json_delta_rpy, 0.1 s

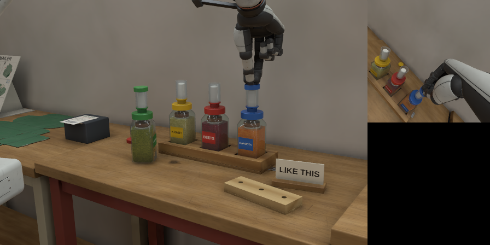R 523 -561 242, 10 -2 -99, 99 -9 10, 0, tips 22 60 175, 33 74 179, 8 72 177, -14 57 86, -30 57 78. Base. Camera -568 -696 393, 93 27 -24, 27 -96 -3

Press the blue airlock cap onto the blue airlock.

{"arm": {"position": {"x": 0.2, "y": 0.0, "z": 0.4}}}
